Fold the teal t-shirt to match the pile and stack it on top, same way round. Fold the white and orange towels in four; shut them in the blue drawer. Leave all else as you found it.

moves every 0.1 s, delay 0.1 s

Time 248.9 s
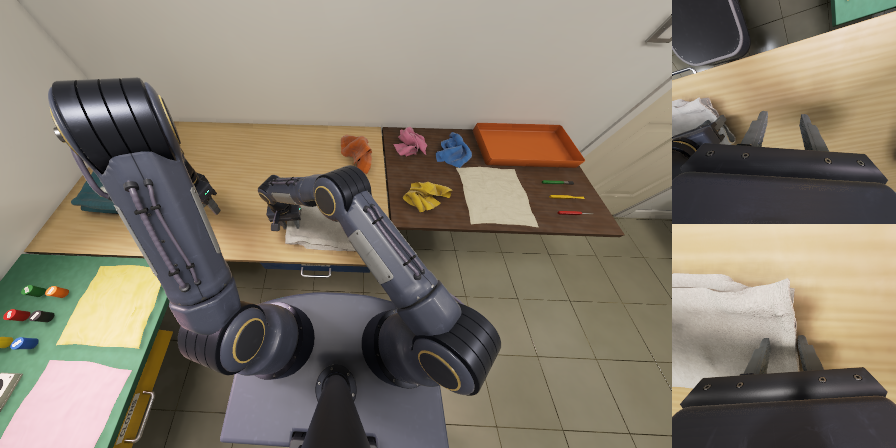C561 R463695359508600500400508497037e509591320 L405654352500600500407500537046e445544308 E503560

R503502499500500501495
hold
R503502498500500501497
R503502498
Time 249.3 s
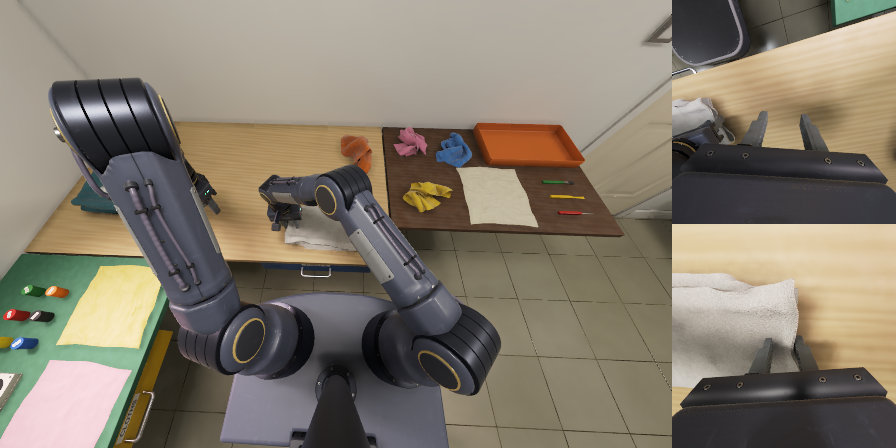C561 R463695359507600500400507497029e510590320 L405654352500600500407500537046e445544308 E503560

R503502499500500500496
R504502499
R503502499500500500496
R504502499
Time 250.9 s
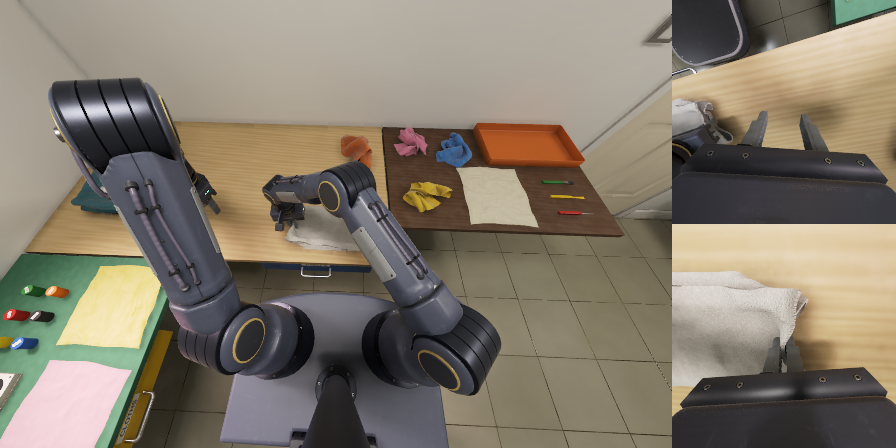C561 R466695359507600501400507497006e511588321 L405654352500600500407500537046e445544308 E503560

hold
R504500498500500501500
R505496498500500502500
R506492499500500503500
R506489499499500503490
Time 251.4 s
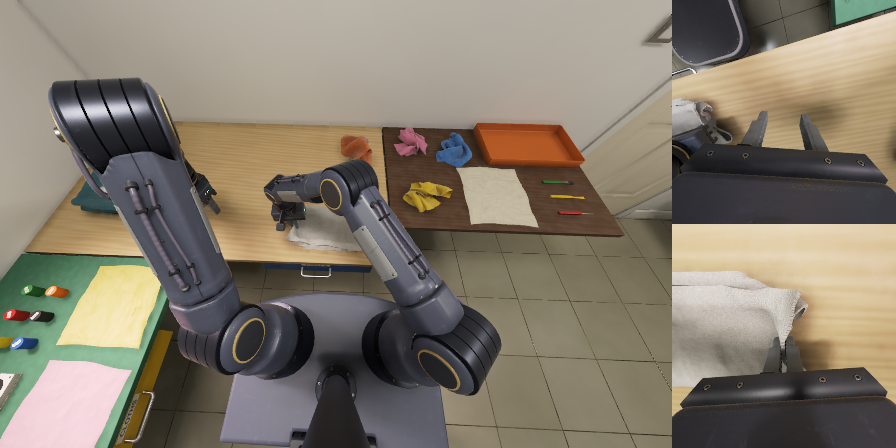C561 R467694359505600501400505497006e513586321 L405654352500600500407500537046e445544308 E503560

R506488499500500504500 L501499499
R506488499500500504500
R507486499500500504500
R507486499500500504500
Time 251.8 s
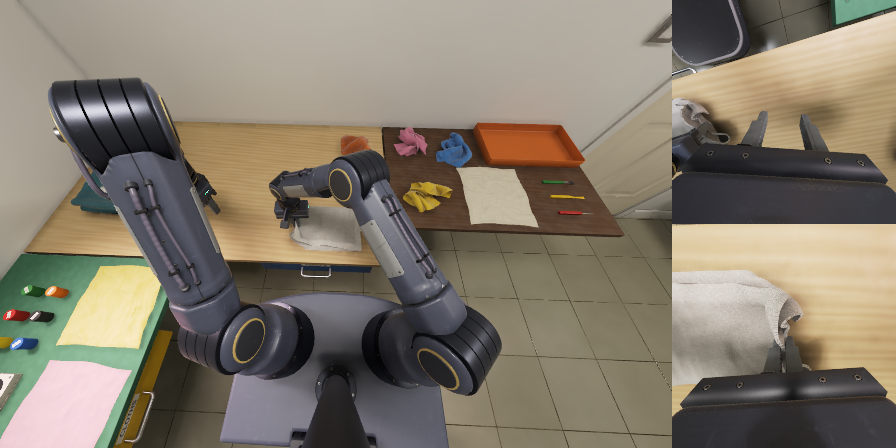C561 R469690358500600500400500497005e517581322 L405654352500600500407500537046e445543307 E503560

R509485499500501504500
R510484499500501504500
R512483500500501504500
R513484499500501504500
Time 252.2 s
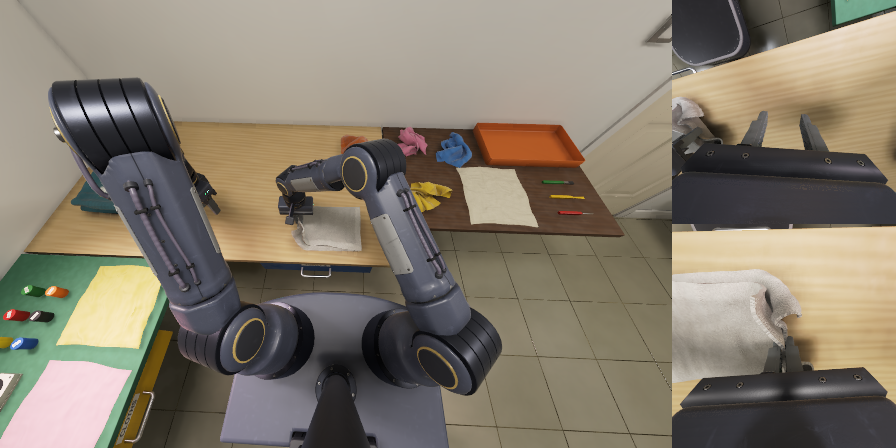C561 R472684358495600500400495498005e523575322 L405654352500600500407500537046e445544308 E503560

R514484499500501504500
R515484499500501504500
R515484499500500504500
R515485498500500504500
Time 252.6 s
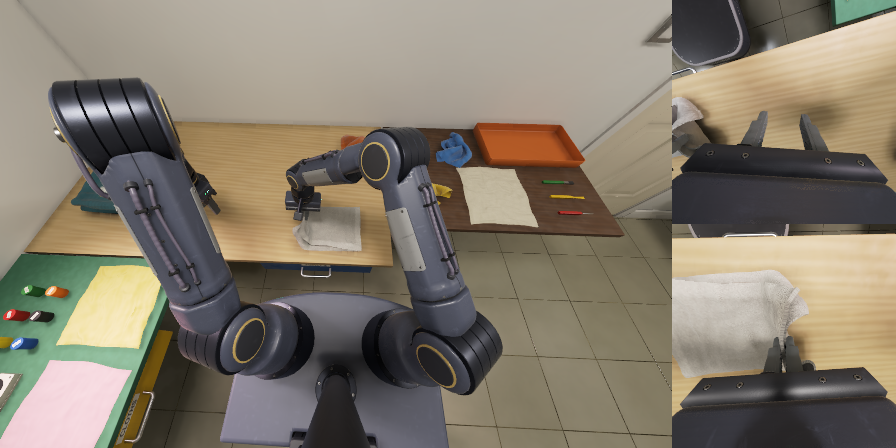C561 R477677359489599501401489499005e531568322 L405654352500600500407500537046e445544308 E503560

R515485499500501505500
R514487499500501505500
R514488499500501506500
R514489499500501507500
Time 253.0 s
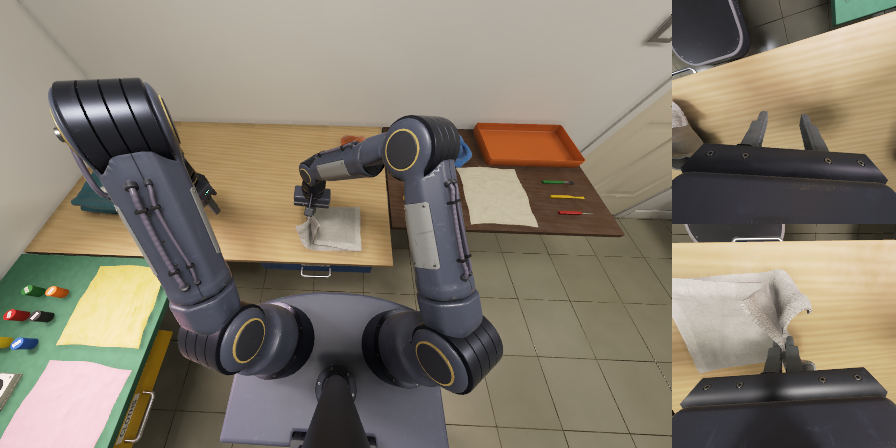C561 R483672359483599501401483500005e540563321 L405654352500600500407500537046e445544308 E503560

R515490499500501507500
R515491499500500507500
R515491499500500508500
R515492499500501508500
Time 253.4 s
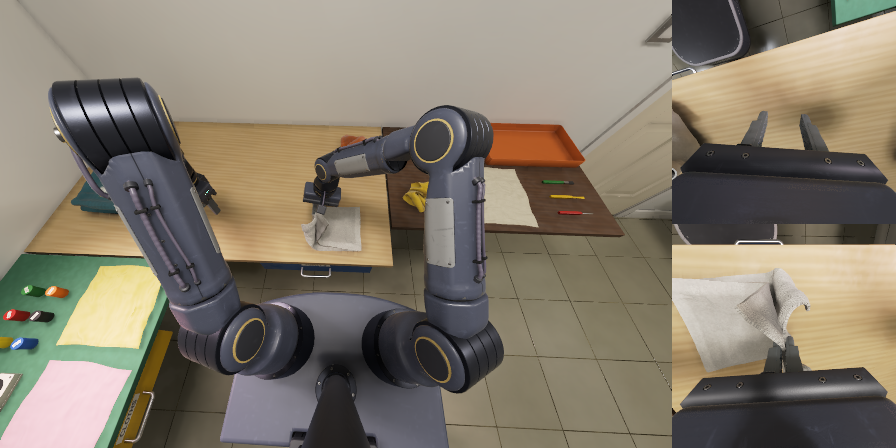C561 R489668359474597501403474501005e551560321 L405654352500600500407500537046e445544308 E503560

R515492499500501508500
R515493499500500507500e529502500
R510495499e520503501
R504498499500500502500
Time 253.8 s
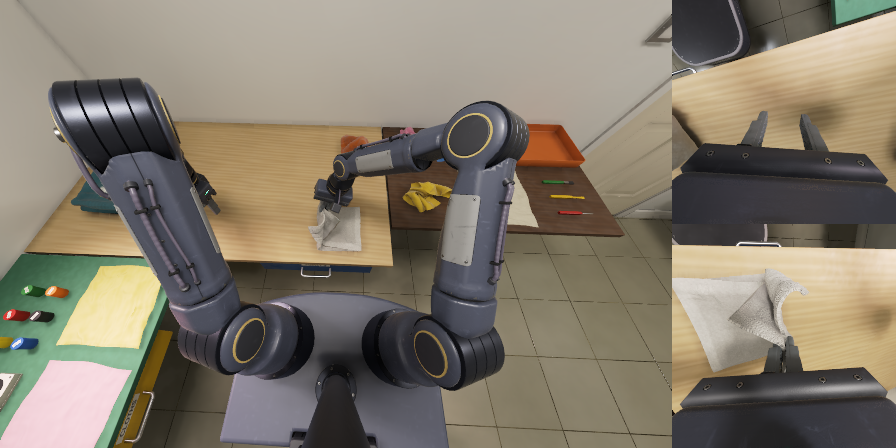C561 R495665359464593501407464502005e562559320 L404654352500600500407500537046e445544308 E503560

hold
hold
hold
R501499499
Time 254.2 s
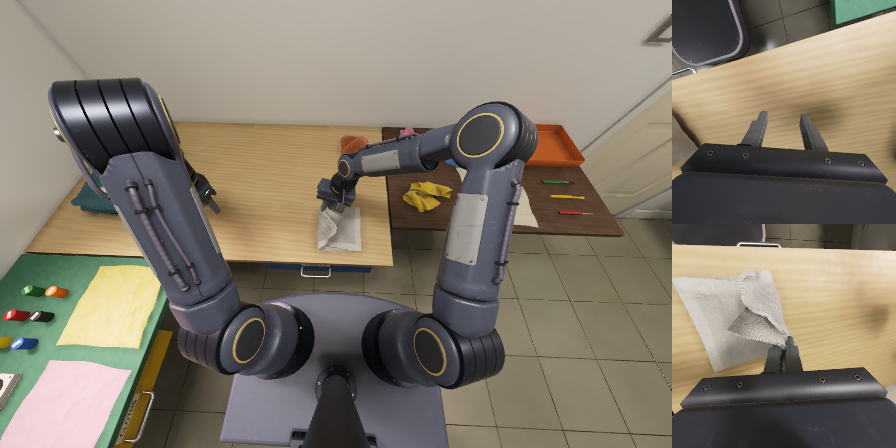C561 R496664358463593501407462502005e565559320 L404654352500600500407500537046e445544308 E503560

hold
hold
hold
hold
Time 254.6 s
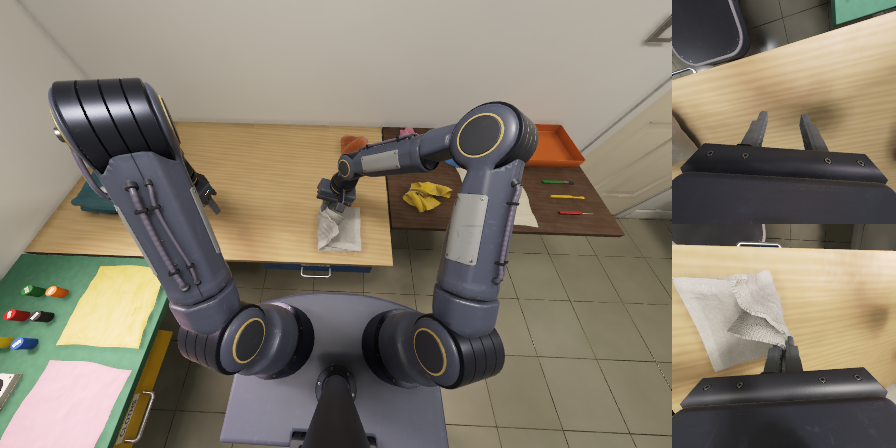C561 R496664359463593501407463502005e565559320 L404654352500600500407500537046e445544308 E503560

hold
hold
hold
hold
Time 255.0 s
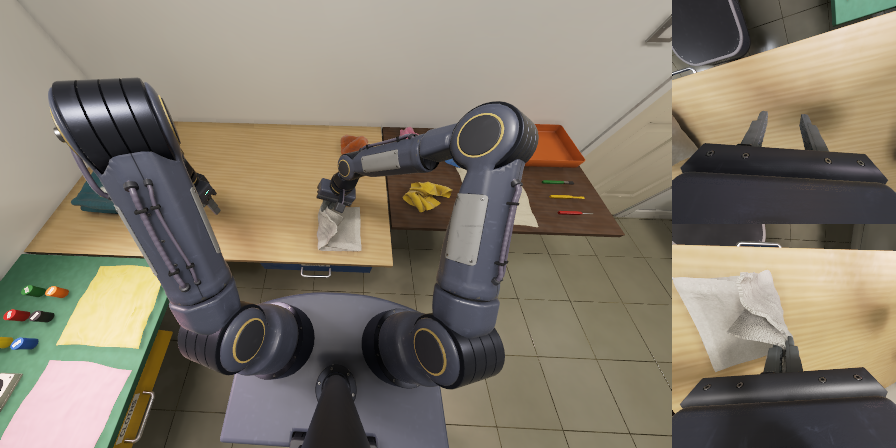C561 R496664359463593501407463502005e565559320 L404654352500600500407500537046e445544308 E503560

hold
hold
hold
hold
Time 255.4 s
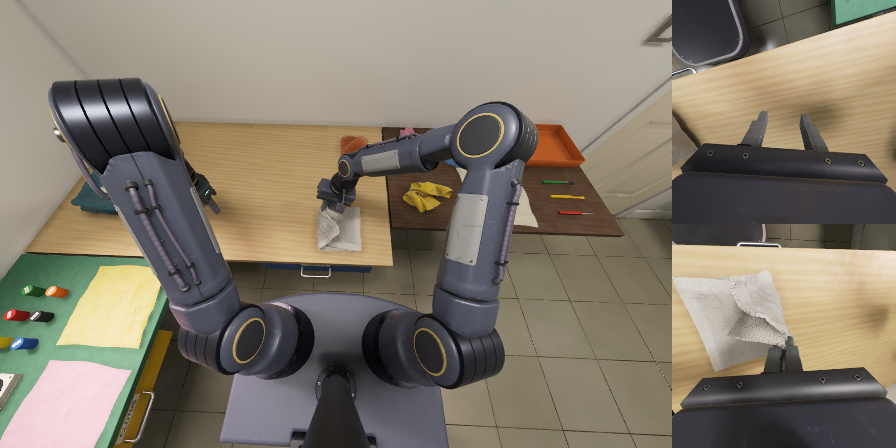C561 R496664359463593501407463502005e565559320 L404654352500600500407500537046e445544308 E503560

hold
hold
hold
hold
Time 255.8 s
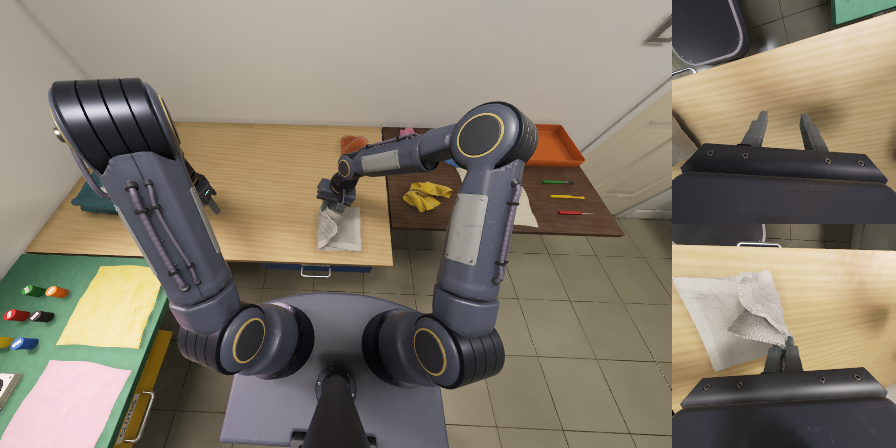C561 R496664359463593501407463502005e565559320 L404654352500600500407500537046e445544308 E503560

R505502499500500502500
R510505499500501505500
R513508499500501507500
R513507499500500507500
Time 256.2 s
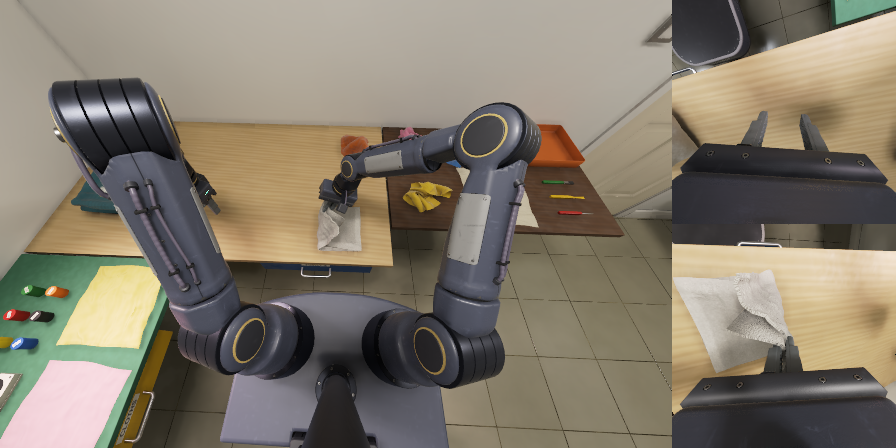C561 R498666359460592501408460502005e568560321 L405654352500600500407500537046e445544308 E503560

R512507499500500506500
R512507498500501506500
R511508498500501506500
R511508499500500506500
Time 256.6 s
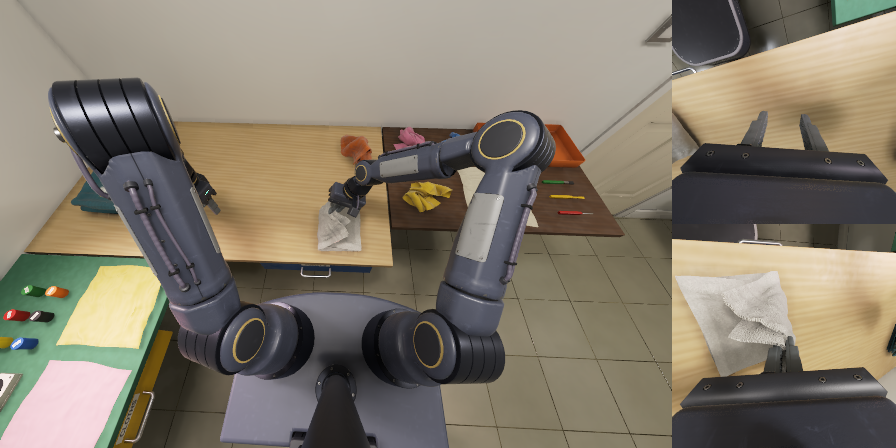C561 R502669358452588502412452503005e577565322 L404654352500600500407500537046e445544308 E503560

R512508499500500506500
R511508499500501506500
R511508499501501506500
R511508499501500506500
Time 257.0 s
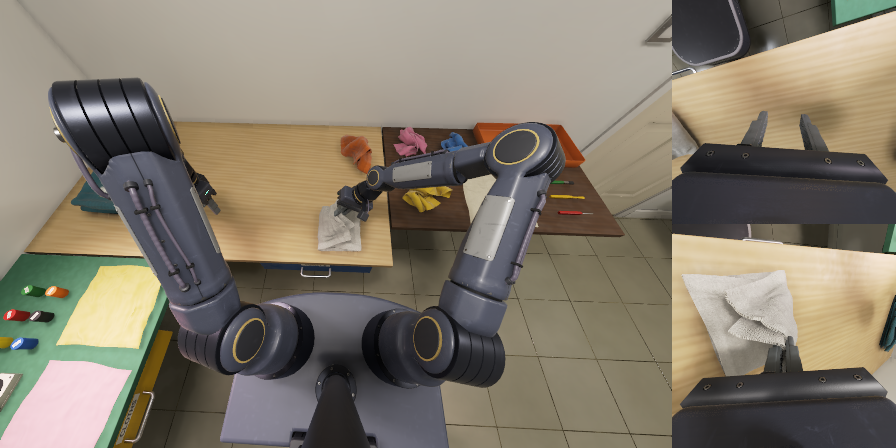C561 R507673358445584502416445504005e586571323 L404654352500600500407500537046e444544308 E503560

R511508499500500505500
R511509499500500505500
R511509499500500505500
R511509499500500505500
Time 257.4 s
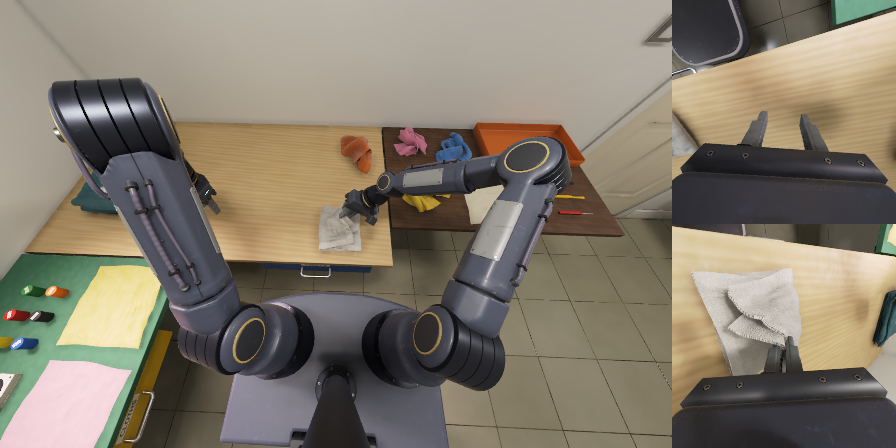C561 R512677358439579502421438503005e597580322 L404654352500600500407500537046e444544308 E503560

R511509499500500505500
R511509498501500505500
R511509499501500505500
R509509499500500505500
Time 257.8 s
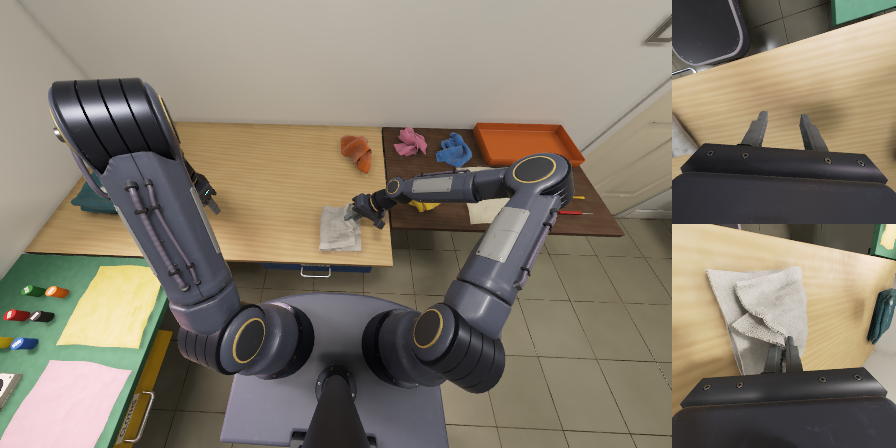C561 R516680358434575503425434503005e603586321 L404654352500600500407500537046e444544308 E503560

R505506499
hold
R500499499
hold
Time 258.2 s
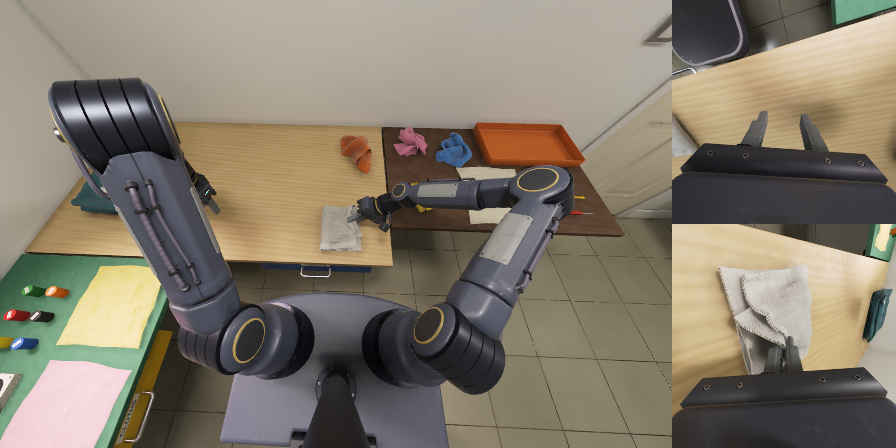C561 R518683358431572503428431503005e607591320 L404654352500600500407500537046e444544308 E503560

hold
R501495499
R501491498
R501490498
